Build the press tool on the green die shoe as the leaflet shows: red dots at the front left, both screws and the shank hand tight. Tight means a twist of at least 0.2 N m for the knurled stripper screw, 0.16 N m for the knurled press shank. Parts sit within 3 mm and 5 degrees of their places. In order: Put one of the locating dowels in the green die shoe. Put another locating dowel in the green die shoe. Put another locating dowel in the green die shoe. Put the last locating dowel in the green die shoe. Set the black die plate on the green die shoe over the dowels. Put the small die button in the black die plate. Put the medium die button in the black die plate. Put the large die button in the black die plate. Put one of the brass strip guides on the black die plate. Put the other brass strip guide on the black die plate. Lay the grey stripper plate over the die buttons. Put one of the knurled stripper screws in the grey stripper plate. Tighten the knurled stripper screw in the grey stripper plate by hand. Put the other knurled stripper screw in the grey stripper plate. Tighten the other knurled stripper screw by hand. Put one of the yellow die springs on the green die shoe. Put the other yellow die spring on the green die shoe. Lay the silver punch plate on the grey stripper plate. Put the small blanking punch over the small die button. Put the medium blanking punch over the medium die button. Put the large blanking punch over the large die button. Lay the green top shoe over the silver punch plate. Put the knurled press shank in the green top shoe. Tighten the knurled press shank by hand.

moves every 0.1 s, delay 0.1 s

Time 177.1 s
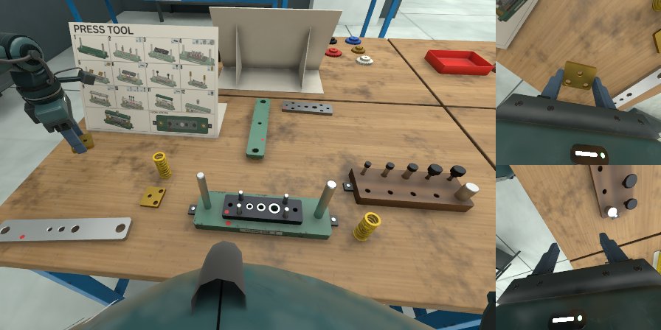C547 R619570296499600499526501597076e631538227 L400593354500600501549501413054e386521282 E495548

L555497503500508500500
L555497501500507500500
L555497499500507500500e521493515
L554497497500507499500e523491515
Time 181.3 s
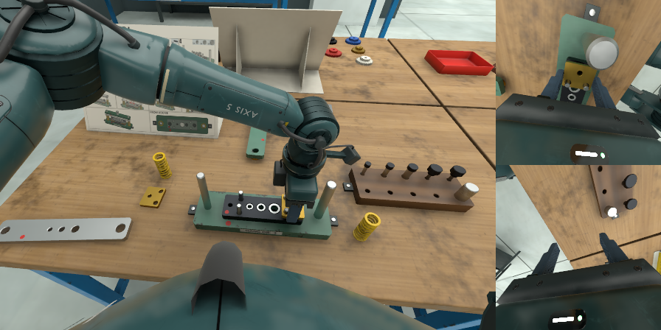C547 R619571296499600499526501596076e631538227 L522604312500600500490500401054e453519303 E495548

L500506500
hold
hold
L500503500500500501510
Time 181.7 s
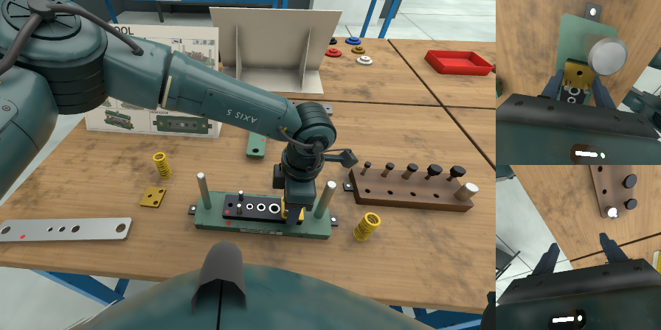C547 R619571296499600499526501597076e631538227 L522605312501600500490500401054e453520303 E495548

hold
hold
hold
hold
hold
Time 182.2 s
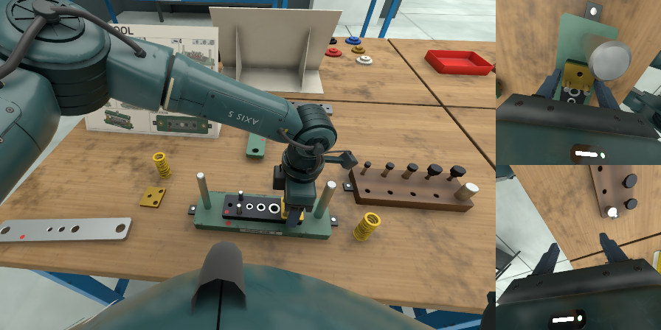C547 R619571296499600499526501596076e631538227 L522606312500600500490500401064e453520303 E495548

L500493500
L499484500500500500512
L497474501
L494471501
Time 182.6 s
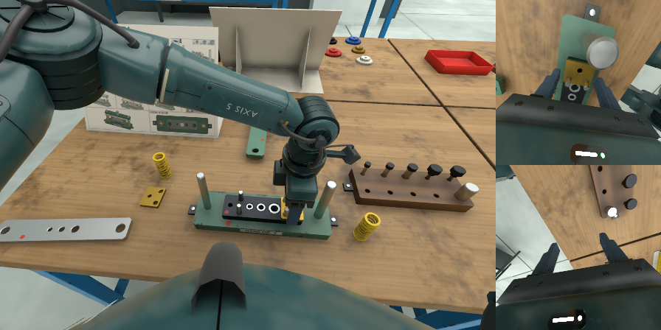C547 R619571296499600499526501596076e631538227 L521601312500600500490500401071e453518303 E495548

L483478503500501500500
L469491505
L456500508e461492499
L449504509500501500500e456493497
